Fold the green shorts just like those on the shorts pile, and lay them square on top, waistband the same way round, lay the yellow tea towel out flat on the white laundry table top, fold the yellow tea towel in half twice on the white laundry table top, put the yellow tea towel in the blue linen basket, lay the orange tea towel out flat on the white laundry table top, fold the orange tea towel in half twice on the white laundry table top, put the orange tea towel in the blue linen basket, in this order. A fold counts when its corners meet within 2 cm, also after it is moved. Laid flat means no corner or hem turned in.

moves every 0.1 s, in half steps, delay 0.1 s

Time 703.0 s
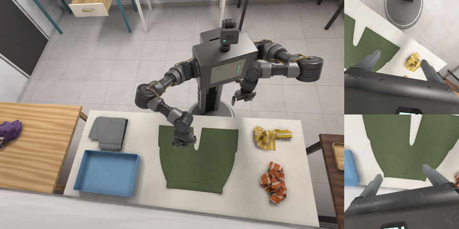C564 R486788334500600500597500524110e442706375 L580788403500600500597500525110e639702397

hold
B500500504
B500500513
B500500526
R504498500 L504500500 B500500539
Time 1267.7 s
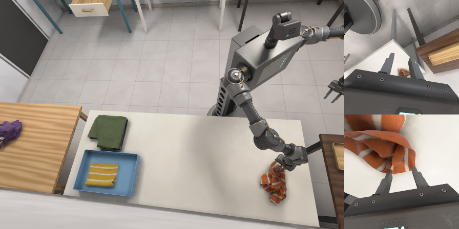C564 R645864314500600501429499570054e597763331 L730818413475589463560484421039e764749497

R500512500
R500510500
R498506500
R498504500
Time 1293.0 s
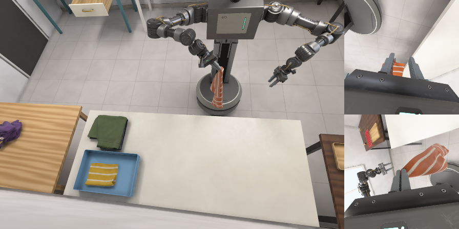C564 R547760451567570475428569500002e447713502 L642818453457589488496484401039e722749497

hold
hold
hold
hold
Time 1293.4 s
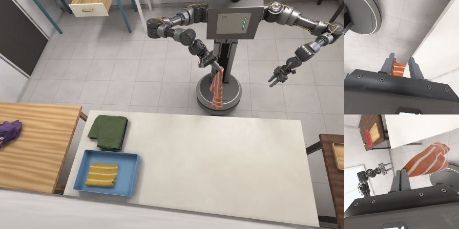C564 R547760451567570475428569500002e447713502 L642818453457589488496484401039e722749497

hold
hold
hold
hold
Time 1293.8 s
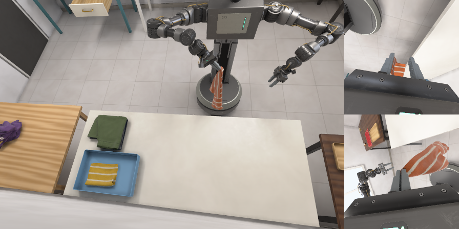C564 R547760451567570475428569500002e447713502 L642818453457589488496484401039e722749497

hold
hold
hold
hold
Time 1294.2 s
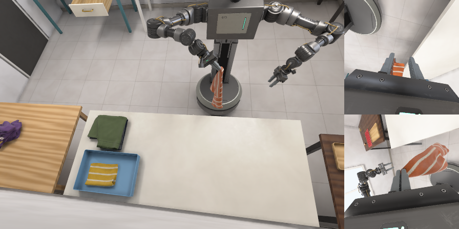C564 R547760451567570475428569500002e447713502 L642818453457589488496484401039e722749497

hold
hold
hold
hold
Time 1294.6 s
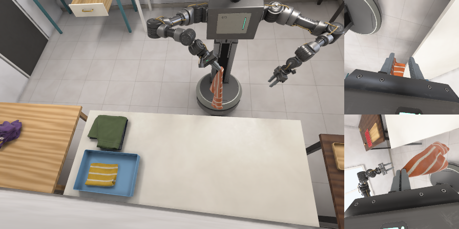C564 R547760451567570475428569500002e447713502 L642818453457589488496484401039e722749497

hold
hold
hold
hold
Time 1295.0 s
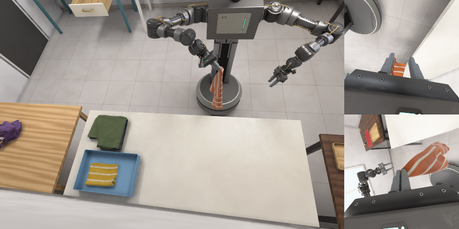C564 R547760451567570475428569500002e447713502 L642818453457589488496484401039e722749497

hold
hold
hold
hold
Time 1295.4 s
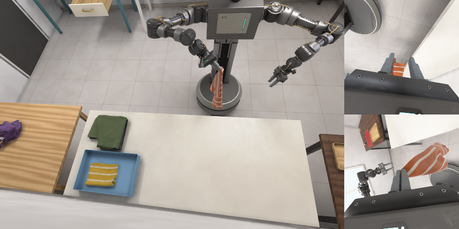C564 R547760451567570475428569500002e447713502 L642818453457589488496484401039e722749497

hold
hold
hold
hold
